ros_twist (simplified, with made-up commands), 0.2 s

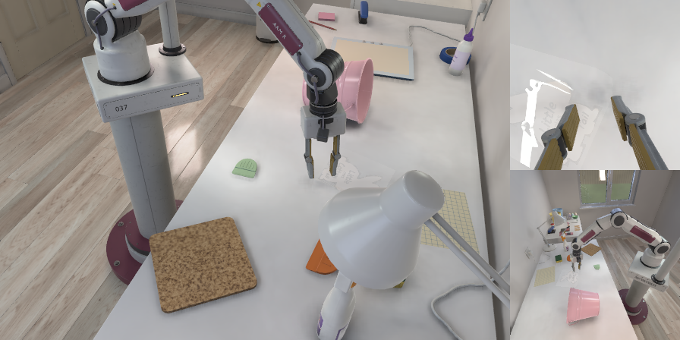R 566 365 46, 10 7 -99, -35 -93 -10, 45. Camera 1178 -141 747, -66 33 -68, 44 90 2

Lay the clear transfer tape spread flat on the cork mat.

twist: {linear: {x: -0.005, y: 0.000, z: -0.022}, angular: {x: 0.00, y: 0.00, z: -0.04}}
gripper: {position: 0.045}
